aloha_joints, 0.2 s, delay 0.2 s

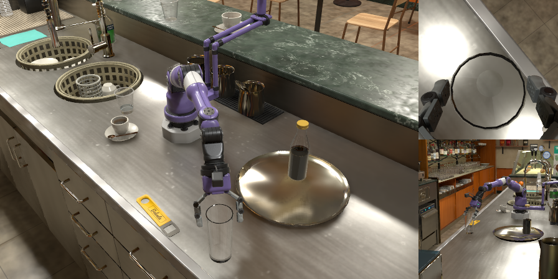R joints 28 56 48 6 42 2, 495 -285 110, 46 -33 -82, -58 -82 0, 82. Camera 998 -745 820, -62 54 -57, 67 74 -3
[0.484, 0.981, 0.829, 0.106, 0.725, 0.037, 1.00]

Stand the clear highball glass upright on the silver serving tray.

[0.488, 0.983, 0.827, 0.098, 0.722, 0.042, 0.51]
